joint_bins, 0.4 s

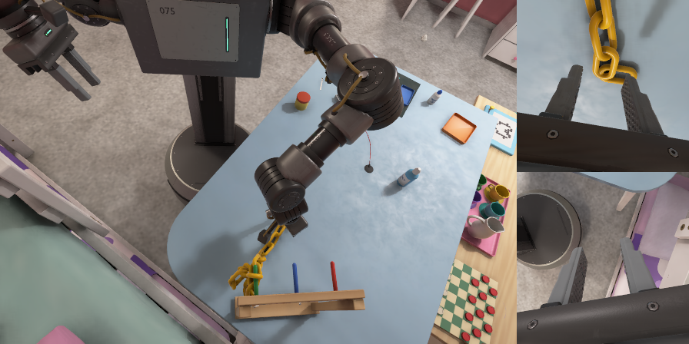R joints -11 139 43 135 -33 37 -72, 368 -195 360, 16 37 -91, 99 -12 12, 36. L joints 105 16 -129 87 -72 19 -82, 544 253 47, -14 22 -97, -84 -54 0, 42. Torso joints 630. Base. Camera 774 89 793, -45 10 -89, 4 99 9

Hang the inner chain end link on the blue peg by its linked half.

128 128 128 128 128 128 128 84 126 130 130 129 131 126 131 98 128 128 128 128
